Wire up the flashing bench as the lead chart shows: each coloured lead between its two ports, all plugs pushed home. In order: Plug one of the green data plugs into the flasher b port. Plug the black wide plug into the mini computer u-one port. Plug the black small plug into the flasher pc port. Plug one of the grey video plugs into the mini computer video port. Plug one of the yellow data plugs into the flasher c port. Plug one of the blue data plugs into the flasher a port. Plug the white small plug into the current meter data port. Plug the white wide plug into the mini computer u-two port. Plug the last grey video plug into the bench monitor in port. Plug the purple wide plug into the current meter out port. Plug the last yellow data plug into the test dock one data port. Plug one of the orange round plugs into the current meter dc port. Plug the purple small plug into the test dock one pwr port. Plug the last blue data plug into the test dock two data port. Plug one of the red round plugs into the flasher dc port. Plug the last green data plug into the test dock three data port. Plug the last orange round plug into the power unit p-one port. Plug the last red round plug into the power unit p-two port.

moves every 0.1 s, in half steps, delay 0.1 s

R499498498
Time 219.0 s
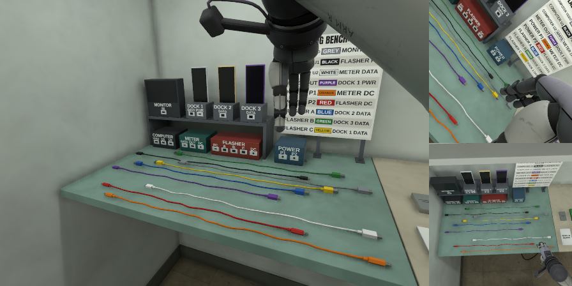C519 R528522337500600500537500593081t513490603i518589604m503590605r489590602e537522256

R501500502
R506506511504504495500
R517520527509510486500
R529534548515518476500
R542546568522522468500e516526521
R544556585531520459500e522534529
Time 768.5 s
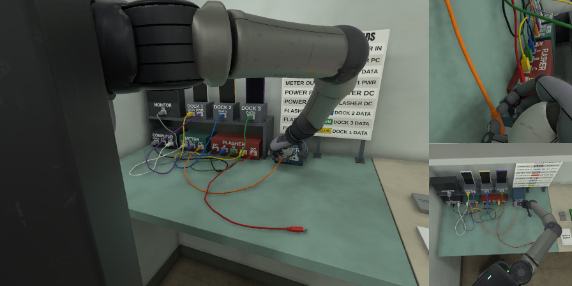C519 R557586440523590537415500553001t515528590i516547591m505537554r492535548e554501355

hold
R499498503500502500500
R500498504
R502498508
R502498508
R502498508
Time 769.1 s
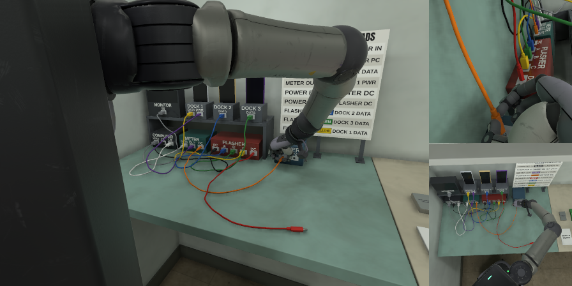C519 R558586440524590537416500554001t515528590i516547591m505537554r492535548e553502356

R501498506
R501500506
hold
R499502503
R499500503
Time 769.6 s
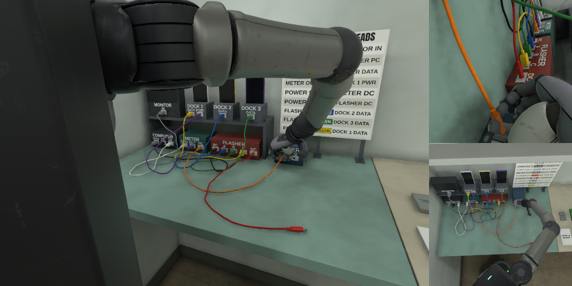C519 R558586442524590537416500554001t515528590i516547591m505537554r492535548e553502358

R500500504
R500500504
Rt500505498i500496498
Ri500495498m500501499r500501499
Rt501506497i501494497
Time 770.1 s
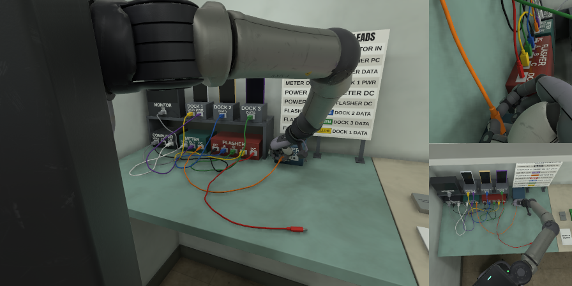C519 R558586442523590537416500554001t515528590i516547591m505537554r492535548e552502358

Rt500507497
Rt500508497i501493496m500500499
Ri501493496
R503498501504500498500t501513493i503488492m500499500
R504500500511500494500t502521487i504481486m500500501r500500501
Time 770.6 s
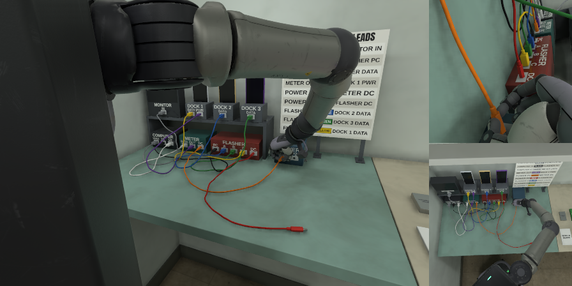C519 R558586442523590537416500554000t516529590i516547591m505538553r492536547e552502358

R507500501518500491500t502523485i505480484
R505500502523500488500t502523485i505479483m500501500r500500499
R504500503521500489500t502520487i505480485r500500499
R504498503t501522485i505479483m500500499
Ri505479482
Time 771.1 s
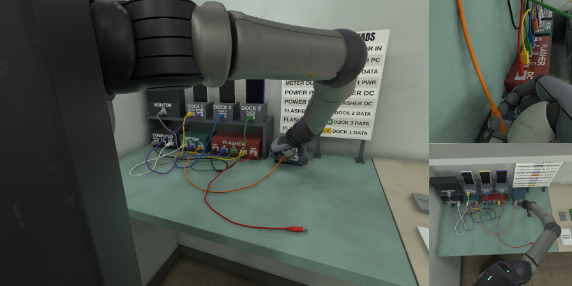C519 R559586443528583547416498554000t517531590i516546591m505538553r492536547e553503355

hold
hold
hold
R503498505
R505498509
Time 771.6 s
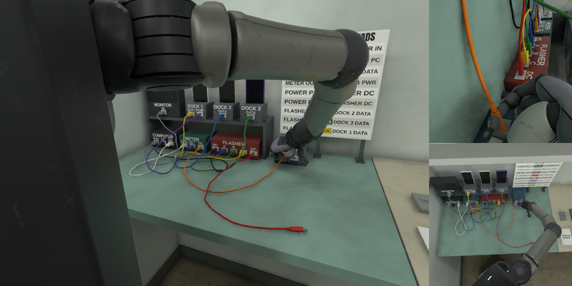C519 R559586443529582549415498553000t517531590i516546591m505538553r492536547e554503355

R506498511
R506496512
R507496514
R510496515
R510498515t499520487
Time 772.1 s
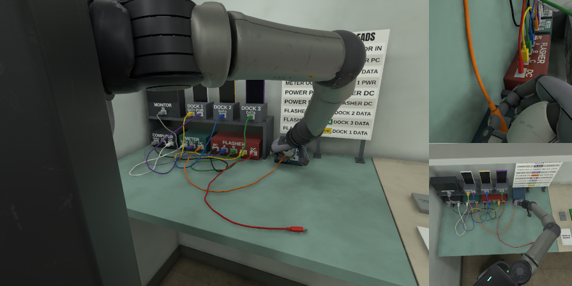C519 R560586444529582549416498554000t518532589i516546591m505538553r492536547e553503356

R509498513
hold
hold
hold
hold
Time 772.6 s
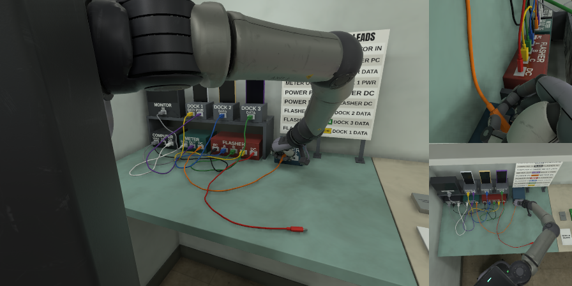C519 R560586444529582549415498553000t518531589i516546591m505538553r491536547e553504357

R503500505t501521486i505479484
R499500498t500518489i504482487
R497500490t499515491i503484489
R493500483t499513493i503486491
R489500479t499511494i503487492
R486498478t499509496i502489493
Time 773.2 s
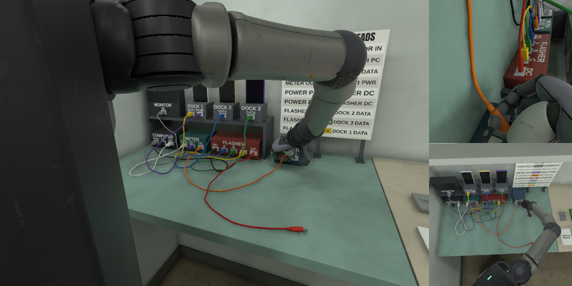C519 R560586443530582549416498554000t517531589i516547592m505538553r491536547e553503355

R489498483t499505498i501493496
Rt499503499i501495497
hold
R499498498
hold
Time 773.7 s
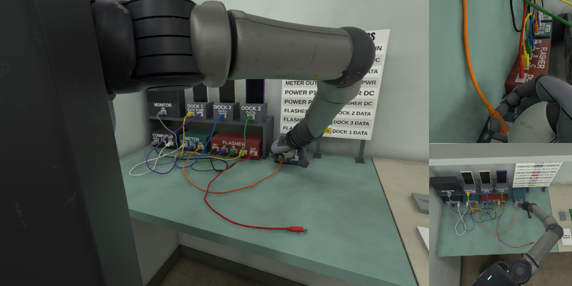C519 R559586440529582549416498554000t515529590i515547592m505538553r492536547e554503352

Ri501496498
Rt501505498
R497498499498498501500
R496500500489490508500
R492502497478482514500
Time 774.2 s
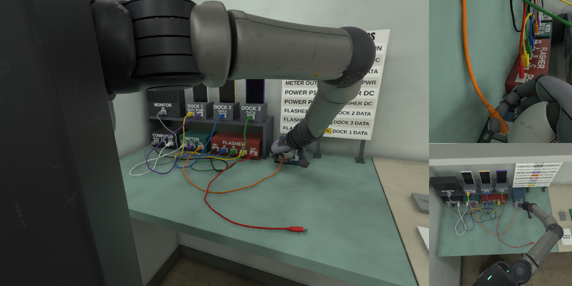C519 R559586440529583548415498553000t516529590i516547592m505538553r492536547e554503352

R490504498469474518500
R489506497465474519500
R494504501473480514500
R497500504
R500500504
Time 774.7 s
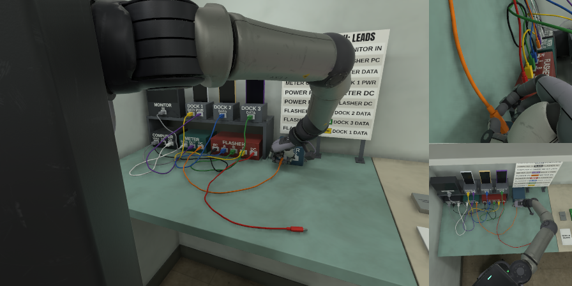C519 R557588440513592536409497541000t516529590i516547592m505538553r492536547e551504361

R500498504
R500498504
hold
hold
hold
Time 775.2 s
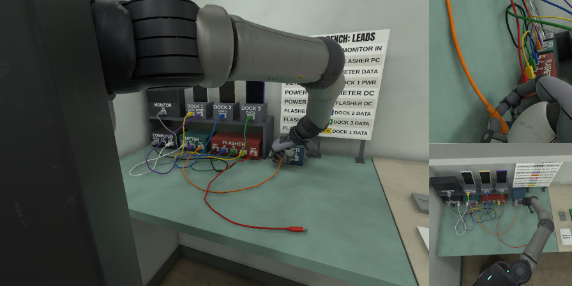C519 R557588441512593534408497539000t516529590i516547592m505538553r492536547e549505364

hold
R501498502498498501500
R503498505495498503500
R502498508
R503498510
R502498508
